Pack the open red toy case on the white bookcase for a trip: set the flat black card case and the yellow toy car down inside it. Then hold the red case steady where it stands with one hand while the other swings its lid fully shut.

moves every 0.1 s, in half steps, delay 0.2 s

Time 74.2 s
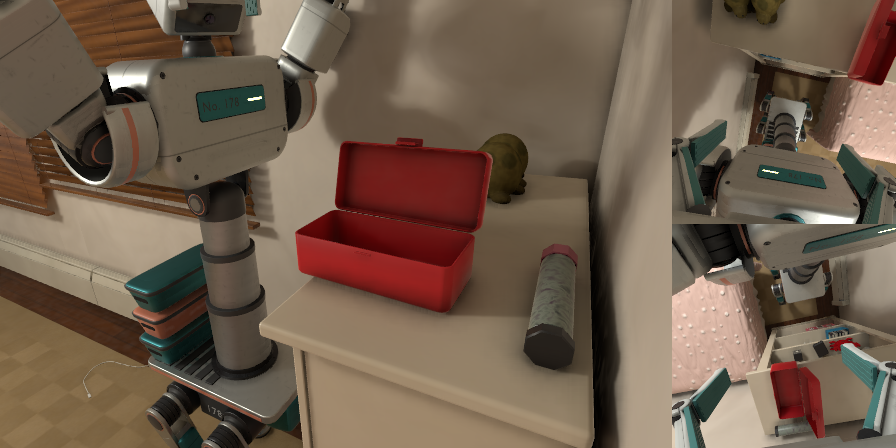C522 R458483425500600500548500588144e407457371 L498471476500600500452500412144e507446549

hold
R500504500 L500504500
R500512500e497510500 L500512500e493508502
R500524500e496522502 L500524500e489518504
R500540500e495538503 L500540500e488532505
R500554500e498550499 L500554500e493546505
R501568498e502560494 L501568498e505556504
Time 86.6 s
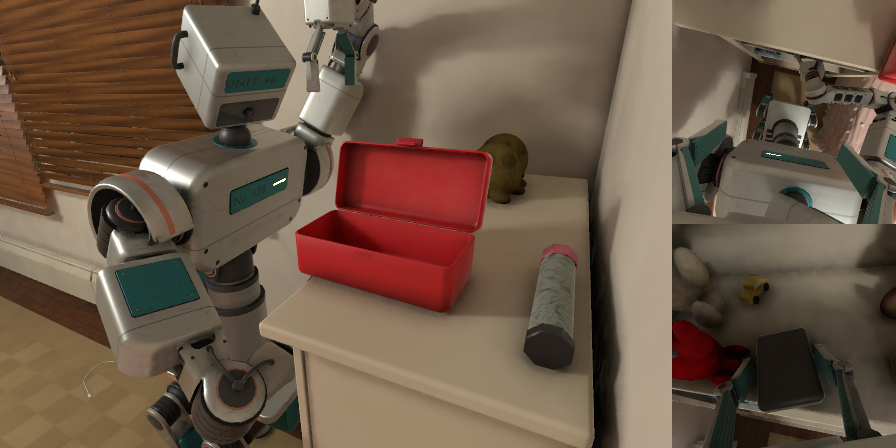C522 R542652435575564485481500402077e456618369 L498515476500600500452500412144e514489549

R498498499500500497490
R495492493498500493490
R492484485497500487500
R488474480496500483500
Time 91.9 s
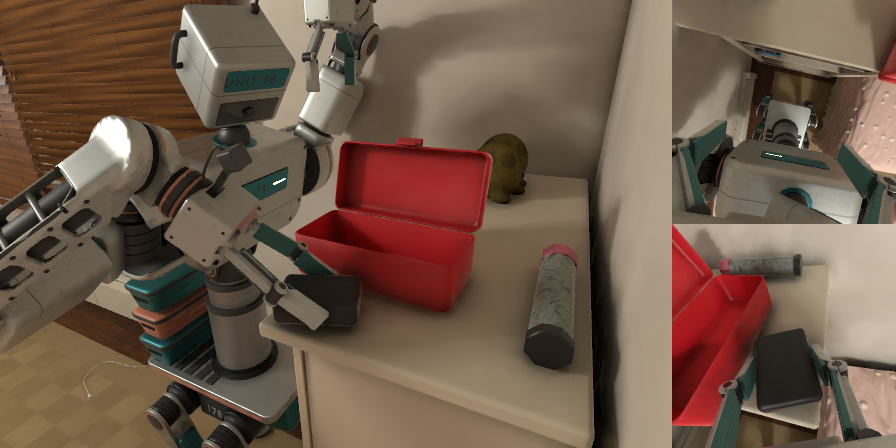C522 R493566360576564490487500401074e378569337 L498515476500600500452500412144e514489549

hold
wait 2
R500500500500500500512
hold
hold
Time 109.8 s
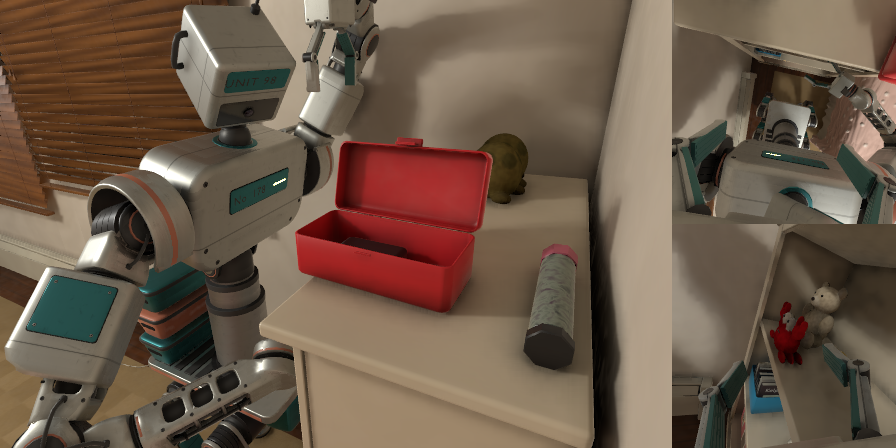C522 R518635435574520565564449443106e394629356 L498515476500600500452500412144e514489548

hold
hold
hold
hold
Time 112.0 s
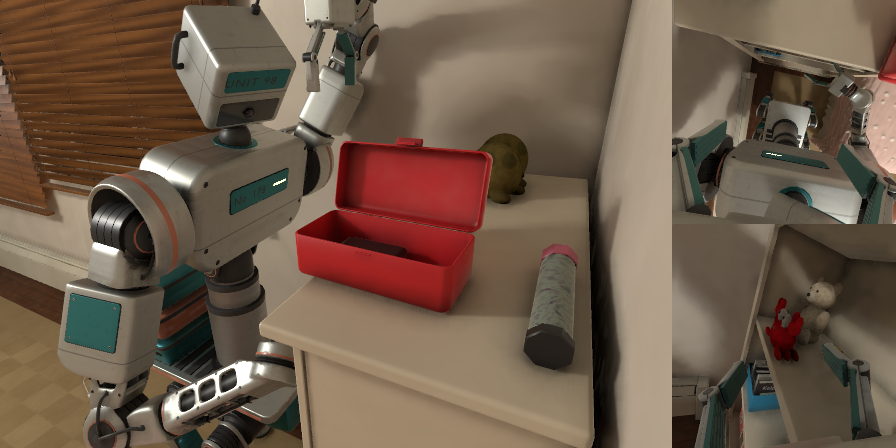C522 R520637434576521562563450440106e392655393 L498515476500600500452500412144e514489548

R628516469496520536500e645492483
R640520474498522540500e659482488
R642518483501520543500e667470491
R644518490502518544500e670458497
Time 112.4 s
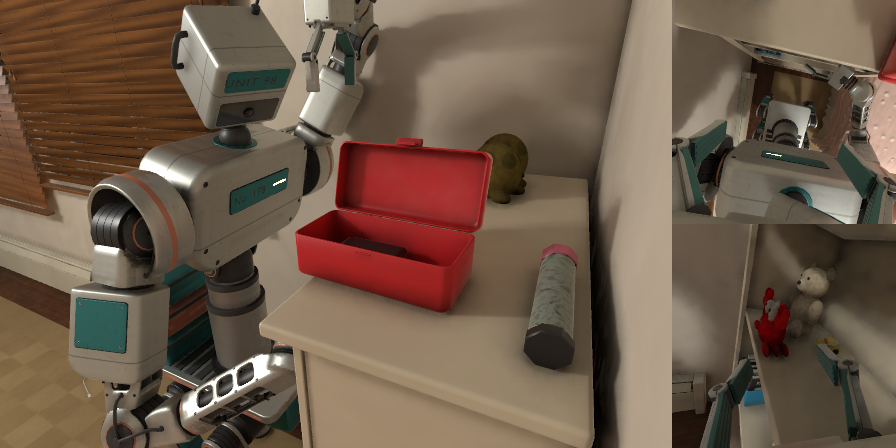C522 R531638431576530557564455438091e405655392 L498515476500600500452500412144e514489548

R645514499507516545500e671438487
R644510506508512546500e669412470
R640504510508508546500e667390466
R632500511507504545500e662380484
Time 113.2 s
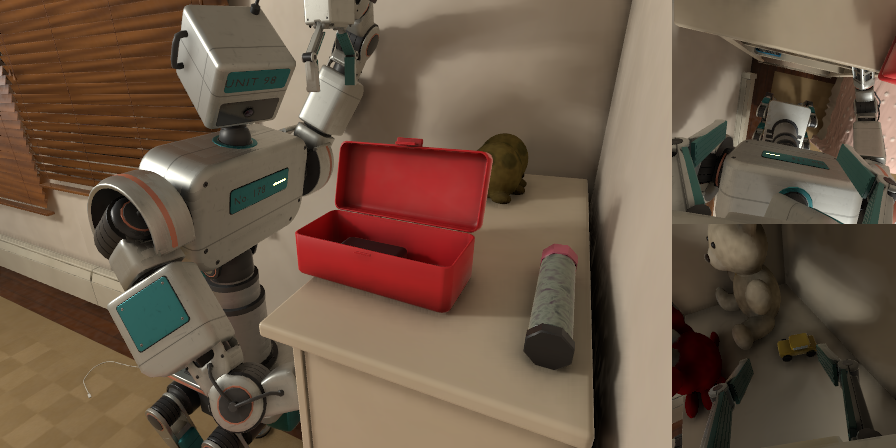C522 R576642431560561552569493428091e459631387 L498515476500600500452500412144e514489549

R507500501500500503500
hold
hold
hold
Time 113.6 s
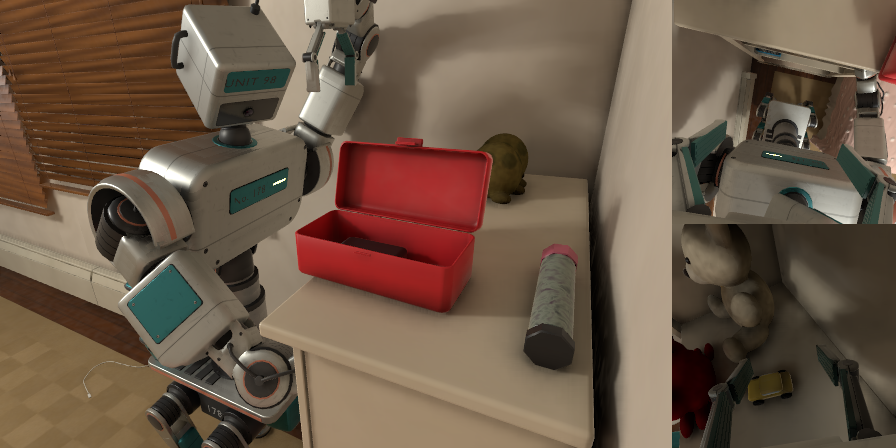C522 R583641432554565553570500429091e467623389 L498516476500600500452500412144e514489548

R475502502500506500505e474516481
R452508504501512498500e450536469
R440522507501514498500
R445532509503512497500
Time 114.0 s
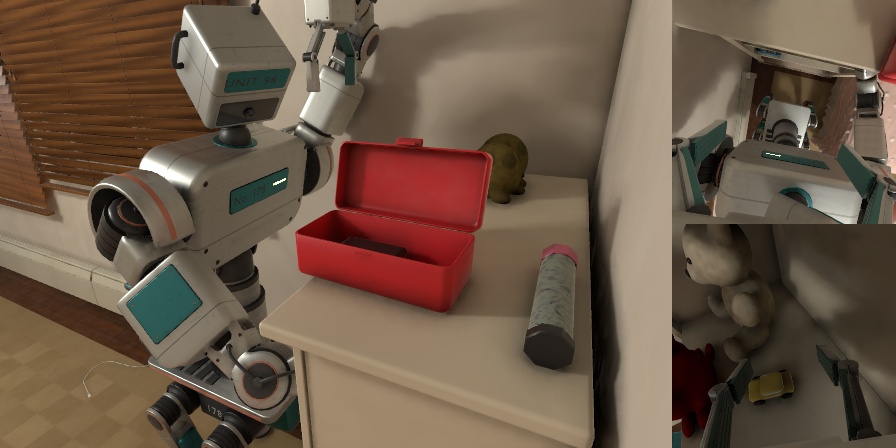C522 R581641432555566552569500428095e467623388 L498515476500600500452500412144e514489549

R468546510
R488550508
R500546506
R503536505
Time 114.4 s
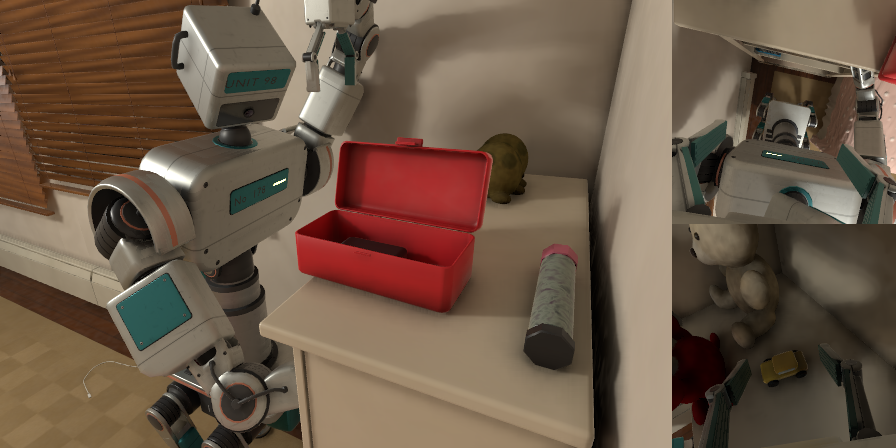C522 R573647434559564549564500423096e457631385 L498515476500600500452500412144e514489548

R503522503
hold
hold
hold
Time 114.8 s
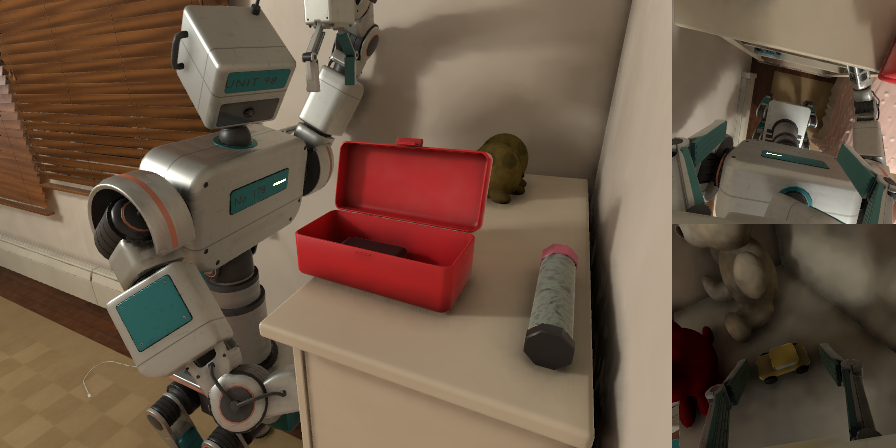C522 R574652434559564549564500423096e456634387 L498515476500600500452500412144e514489548

hold
R500500500500502500460
R500500500500502500460
R500500500500500500460
R500500500500500500460
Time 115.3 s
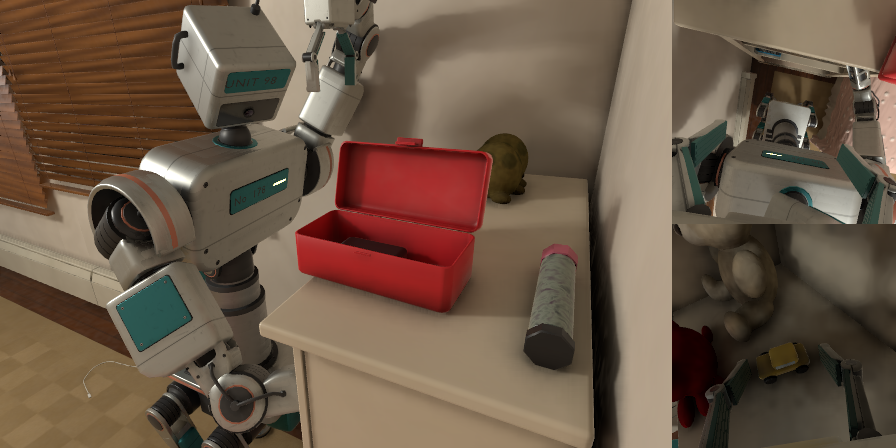C522 R574652434559564549564500423092e455634387 L498515476500600500452500412144e514489548

R500500500500500500490
R500500500500500500490
R497492497500502500490
R496478492500506500500e498488480
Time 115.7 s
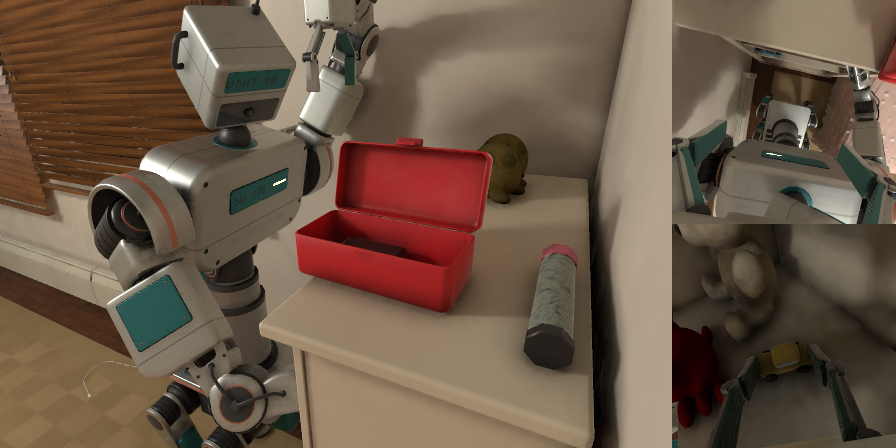C522 R574652434559564549564500423070e455634387 L498515476500600500452500412144e514489548

R495470491500508500500e496484473
R496476492
hold
hold
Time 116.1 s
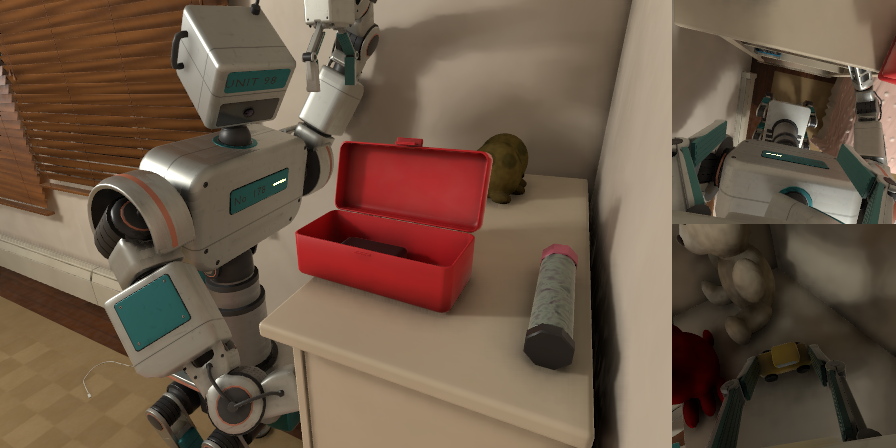C522 R573650433561564547562500421070e455633385 L498515476500600500452500412144e514489548

hold
hold
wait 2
R476490498505508494500
R448480493509512486500
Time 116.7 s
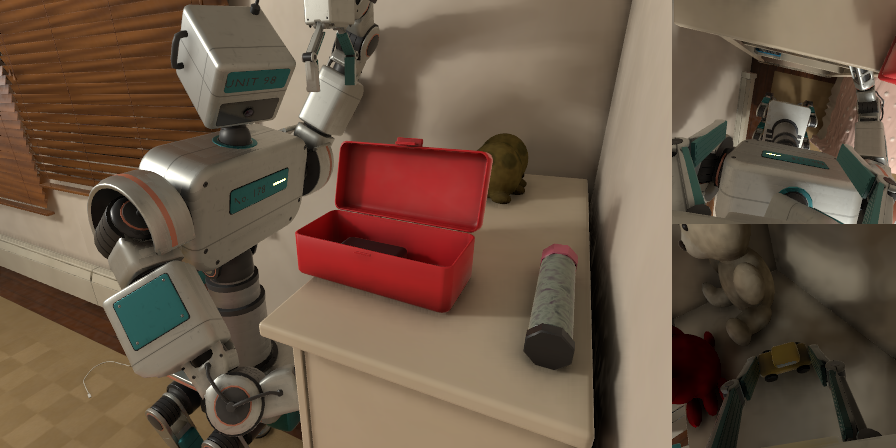C522 R573648433561564546561500421070e455632383 L498515476500600500452500412144e514489549

R411474488511514481500
R385476482510510479500
R369482482505502481500
R362486481503494484500e359536465
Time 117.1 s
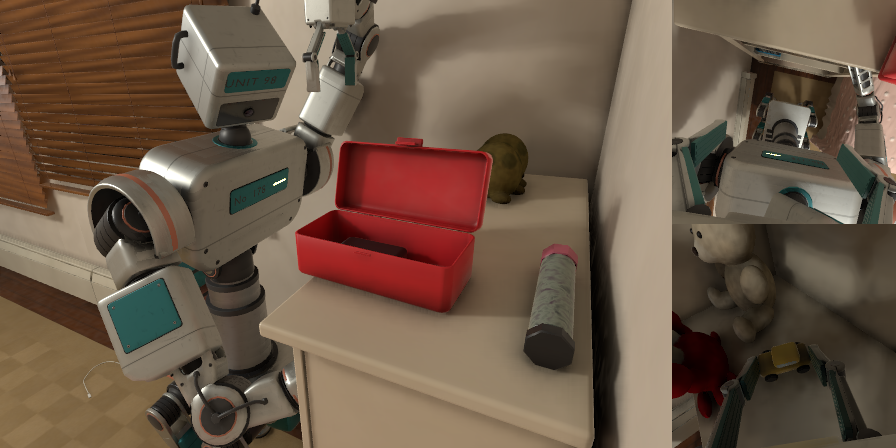C522 R566646432567559545556499417070e446637382 L498515476500600500452500412144e514489548

R359488484500486487500
R358490485501482490500
R360486487501478493500
R358484488498476496500
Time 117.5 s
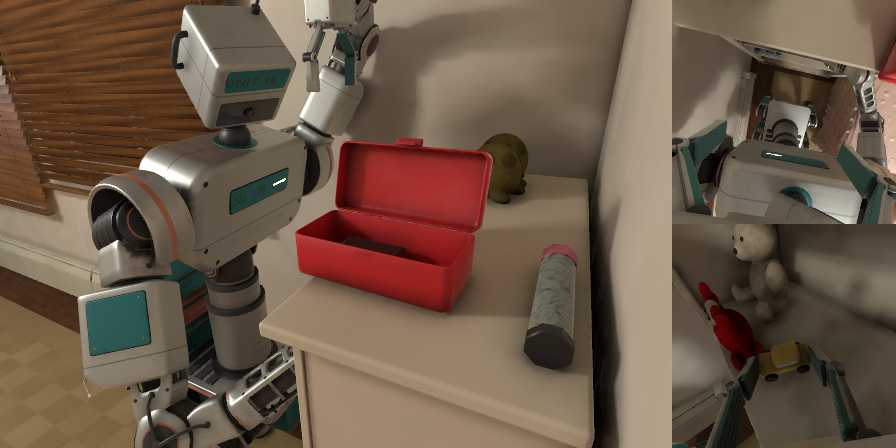C522 R544643429572551546556495417070e423644376 L498515476500600500452500412144e514489548

R360474490498474499500
R360466492497470500500e397448442
R366452495496468505500
R372440494496466507500
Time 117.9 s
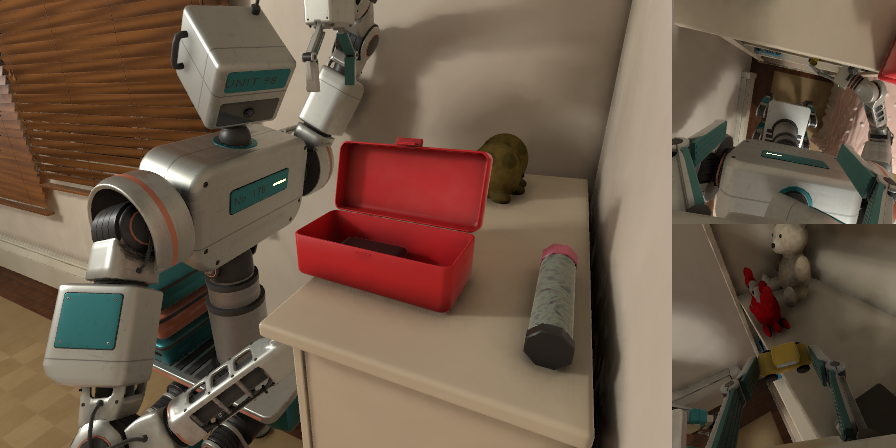C522 R521641427568549554565492425070e402641368 L498515476500600500452500412144e514489548

R380424491497466510500
R387414489497466513500
R396404481498466514500
R406396476497466516500e498416443
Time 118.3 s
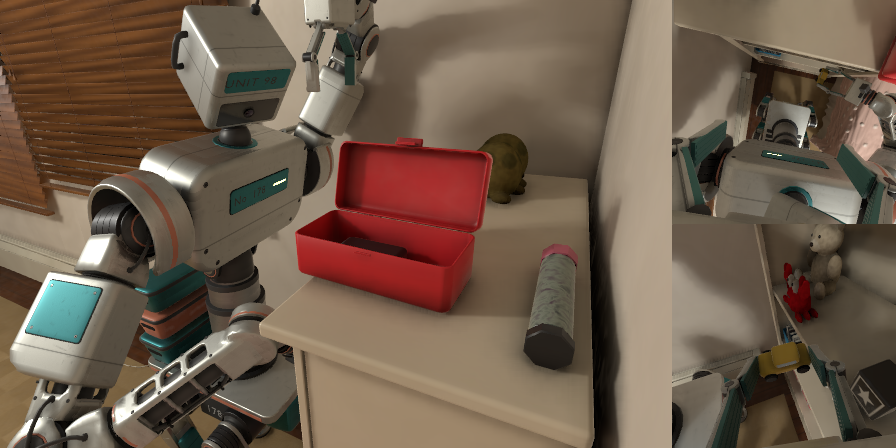C522 R500632425557552564577493437070e390630357 L498515476500600500452500412144e514489548

R415390465497468516500e507416448
R421386457497470516500e514418452
R427384450497472516500
R433384443497474516500
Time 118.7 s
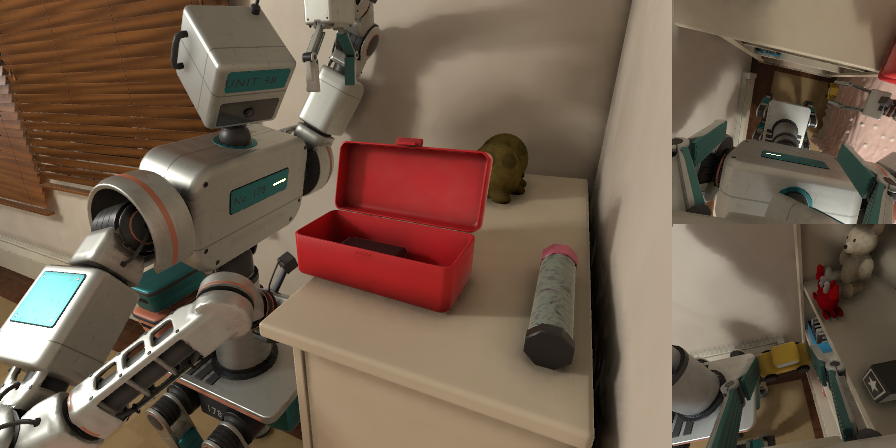C522 R484616422540558571588498452070e388616348 L498515476500600500452500412144e514489549

R439382436498476514500
R443382431497478513500
R451384425498480512500
R459386418497482510500
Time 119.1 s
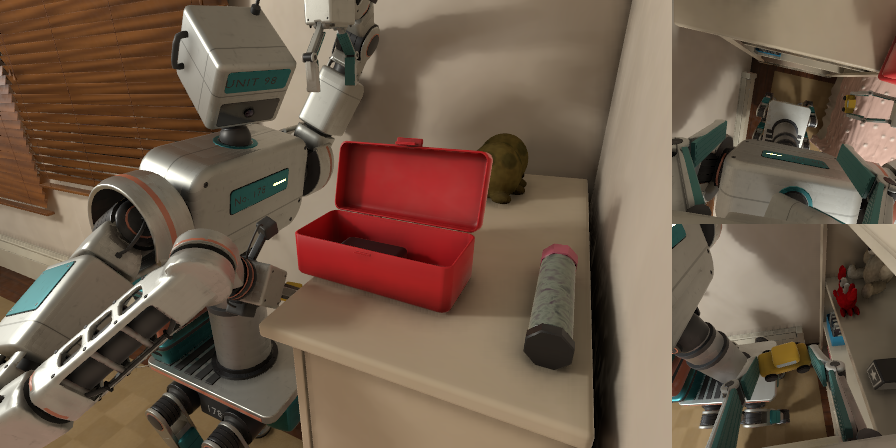C522 R473598413524562574593505465070e390602341 L498516476500600500452500412144e514489548

R468390411497484510500
R480392402496486507500
R497400395
R513410391500496500500
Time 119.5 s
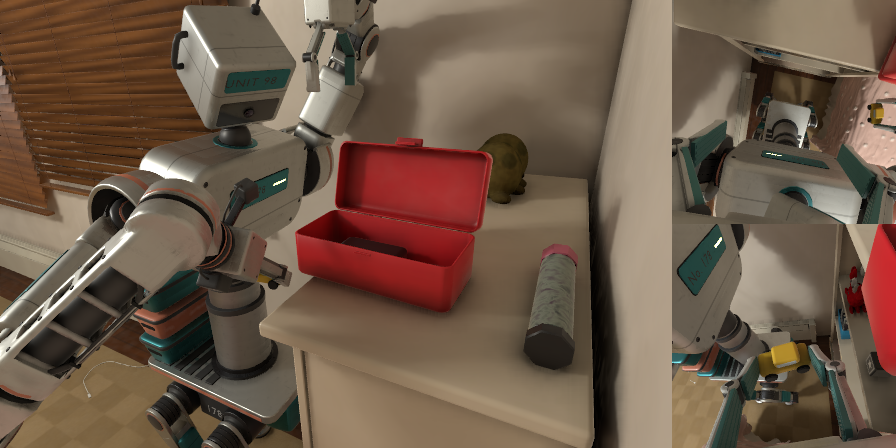C522 R466580400513565575596511474070e393590337 L498515476500600500452500412144e514489548

R535424386500500497500
R554438386499504492500
R574452390501508490500
R590464396500510487500
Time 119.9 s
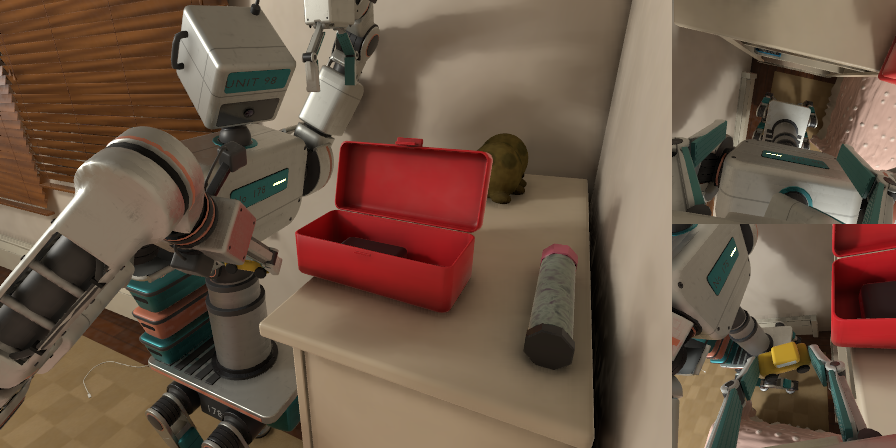C522 R467565383509566575597512477070e399579335 L498515476500600500452500412144e514489548

R605472406500510487500
R613480415499508486500
R608498431497508487500
R592518447498506490500
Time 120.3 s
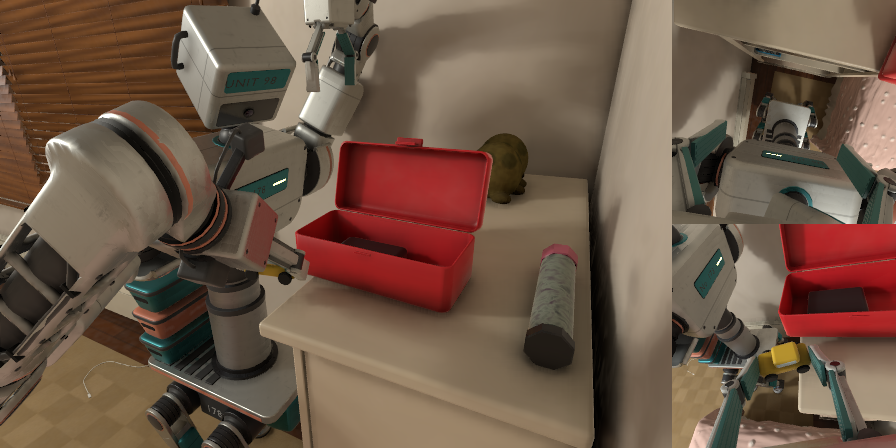C522 R480559366516565574596506473070e408571334 L498515476500600500452500412144e514489548

R560538466498504493500
R531548482
R512546492
R504536498e494530500
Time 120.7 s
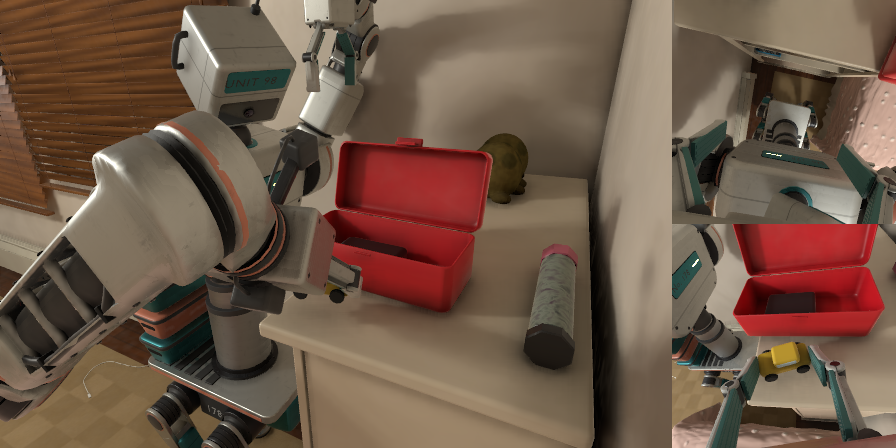C522 R495561356522564573596501471070e417567335 L498515476500600500452500412144e514489548

hold
R500510500
hold
R500502500
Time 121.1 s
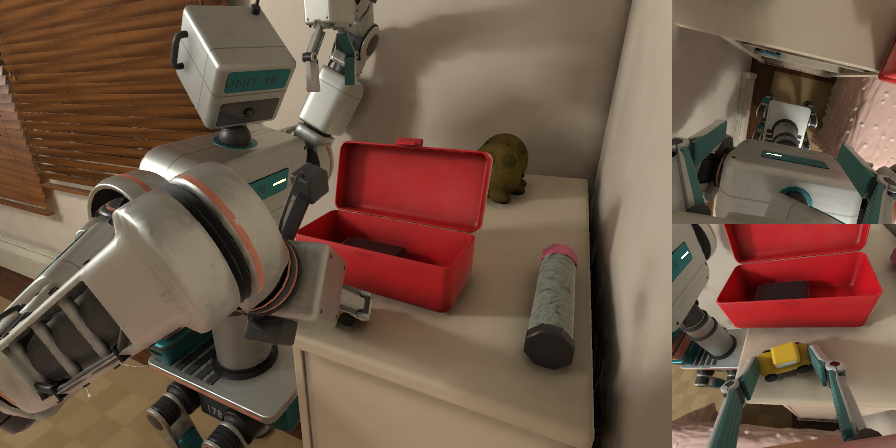C522 R497567355523564573595500470070e417572335 L498515476500600500452500412144e514489549

hold
hold
R500502500500500500511
hold
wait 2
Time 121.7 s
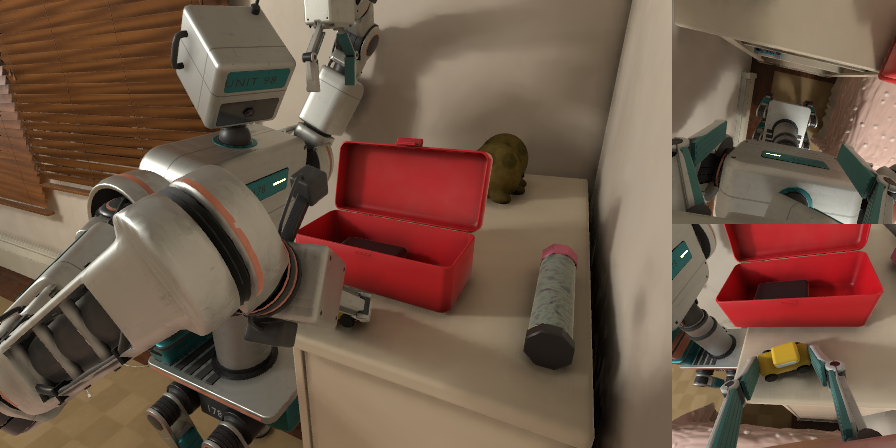C522 R496567355523564573595500470071e417572335 L498515476500600500452500412144e514489548

R500482500
R500450500
R498434499499508502500
R496438499499518502500
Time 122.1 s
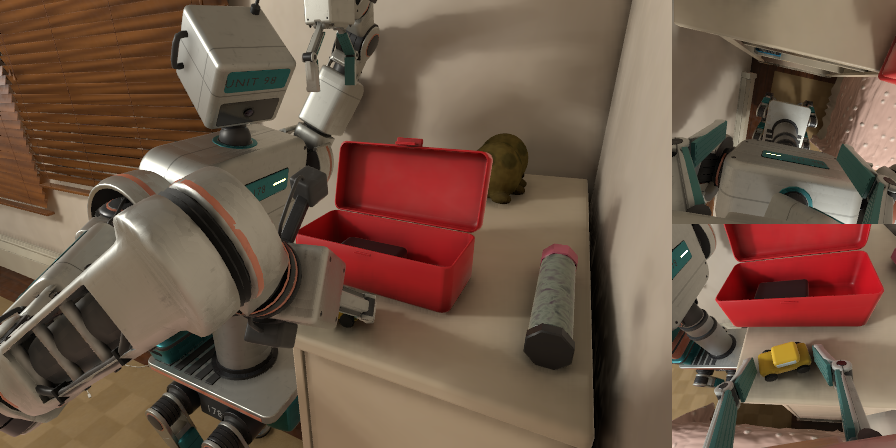C522 R496567355523564573595500470082e417572335 L498515476500600500452500412144e514489548

R493460496499532504500
R491480495499540504500
R491492495498546506500
R491494495498548506500e467536496
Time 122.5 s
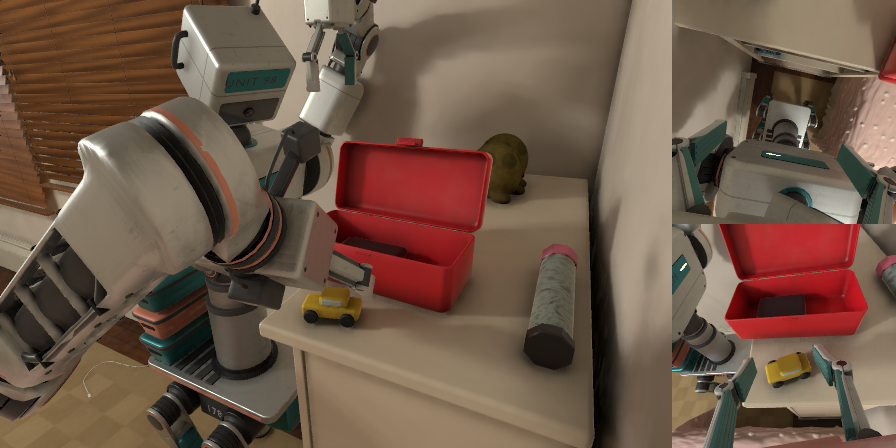C522 R496558355528565570593501463082e417568335 L498515476500600500452500412144e514489548

R491494498498548506500
R494496498499548507500
R494496498499548507500
R494496500498548509500
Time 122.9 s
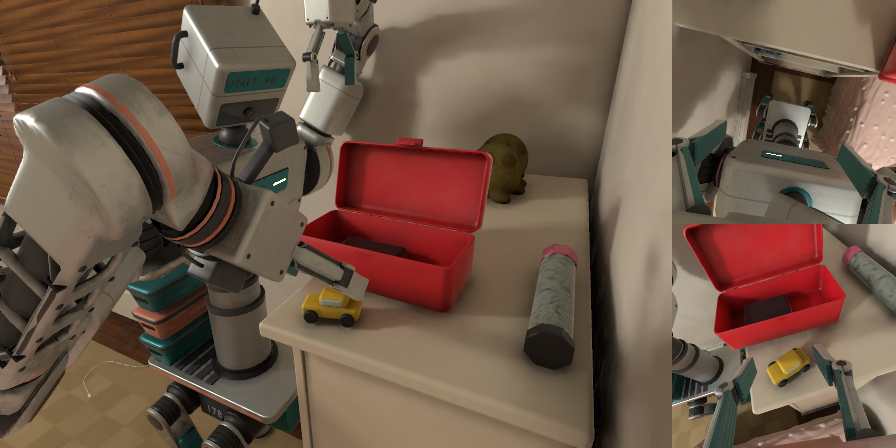C522 R495556354543567560580503440081e411573334 L498515476500600500452500412144e514489549

R496494502496548507500
R496494502495548509500
R496496502495546509500
R496496502497546510500
